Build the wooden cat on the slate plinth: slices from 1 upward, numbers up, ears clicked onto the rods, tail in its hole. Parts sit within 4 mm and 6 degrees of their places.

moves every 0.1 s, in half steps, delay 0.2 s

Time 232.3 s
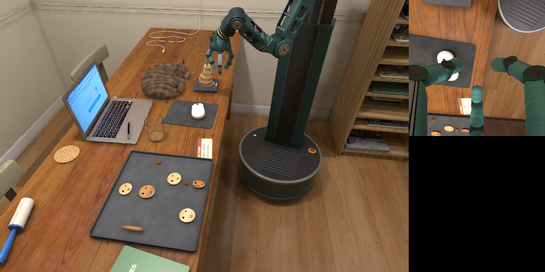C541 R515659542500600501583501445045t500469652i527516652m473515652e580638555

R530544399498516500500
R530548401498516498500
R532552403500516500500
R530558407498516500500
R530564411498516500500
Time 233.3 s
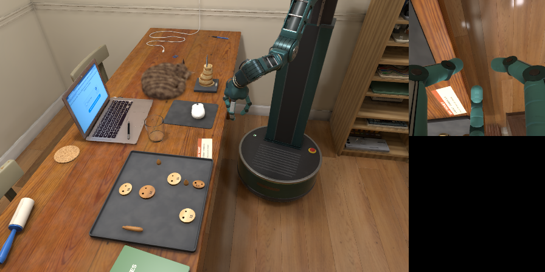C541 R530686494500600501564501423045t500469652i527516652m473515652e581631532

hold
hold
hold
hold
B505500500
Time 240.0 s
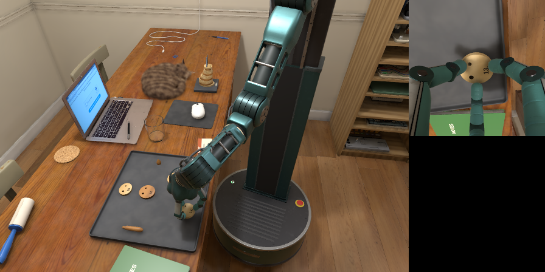C541 R483690384499600499563500422035t500475653i524514652m478513653e533626424

R455414561498488504500
R452424573500488504500
R452436585500490504500
R456446593502492504500
R464454601502494502500
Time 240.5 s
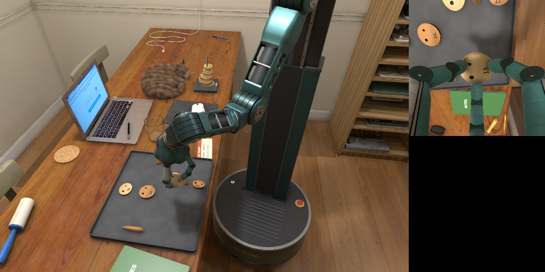C541 R473666397496600497570501429035t500475652i524514652m478513653e531630431

R472460605
R481466608502498500500
R487472610504498500500
R493476612504498500500t500508497i490494496m511494495
R499480614504498498500t500509496i489493495m512493494
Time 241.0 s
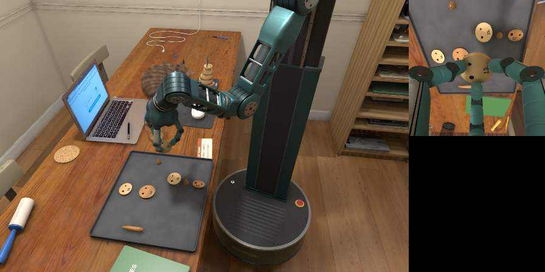C541 R465655422495600497573502432035t500475652i524514652m478513653e528633443

R505482616t500507498i492495497m508495496
R509486616
R513490616502500498500
R517494614504500496500
R521496614
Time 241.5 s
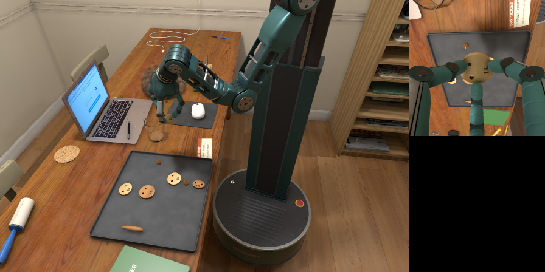C541 R465649452496600499574502433035t500475653i524514652m478513653e528636455

R525500611502500496500
R527506611
R524510605500502496500
R520514586
R513514558
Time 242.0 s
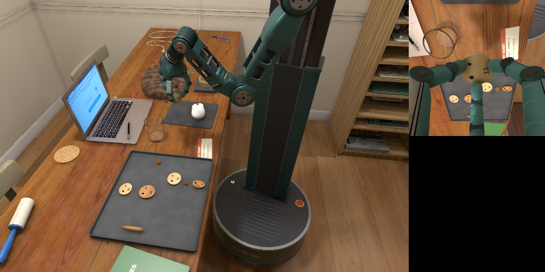C541 R471649481499600500575501433035t500475653i524514652m478513653e531638467

R507510528
R502504510
hold
hold
B497500500
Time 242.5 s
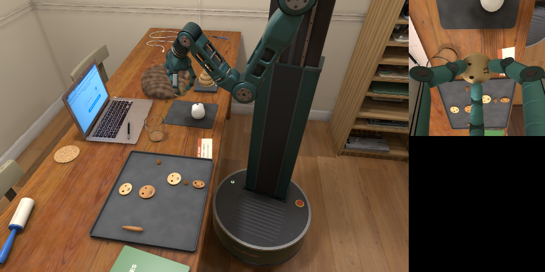C541 R474652494500600500574500433035t500475653i524514652m478513653e534639472

B490500500
B479500499
B467500499
B456500499
B447500499
